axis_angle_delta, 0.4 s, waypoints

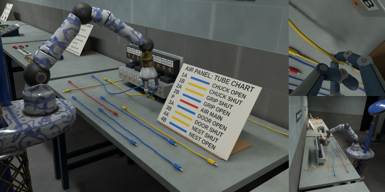R 556 -166 89, 4 -10 -99, 16 -98 10, 17, tips 0 29 102, 10 1 143, -11 1 144. Base. Camera -276 -1269 609, 55 76 -36, 81 -58 2

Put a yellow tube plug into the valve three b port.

position: 0.4 4.6 1.2; rotation: -0.02 -0.09 1.00 34.2; gripper: 1.7; thumb: 0.0 0.0 0.0; index: -2.1 -0.2 -1.2; middle: 2.1 -0.1 -1.2
